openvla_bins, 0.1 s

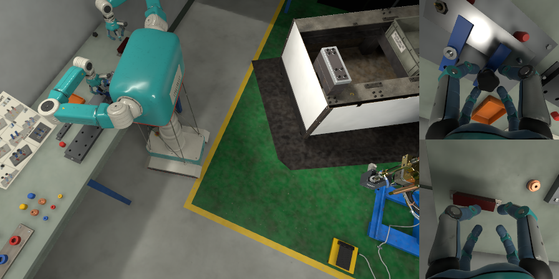R -574 -648 1547, 2 40 92, -84 51 -20, 40, tips 0 -27 123, 27 0 123, 0 27 123, -26 0 123. L -635 -295 1442, 1 39 92, 80 54 -24, 44, tips 0 29 123, 30 0 123, 0 -29 122, -29 0 123. Base. Camera 1298, -1 -40 -92

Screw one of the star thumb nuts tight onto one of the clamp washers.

128 128 128 128 128 128 81 128 128 128 128 128 128 128 128 128 128 128 128 128 128 128 128 111 86 92 128 128 128 128 128 128 128 128 128 128 128 128 128 128 128
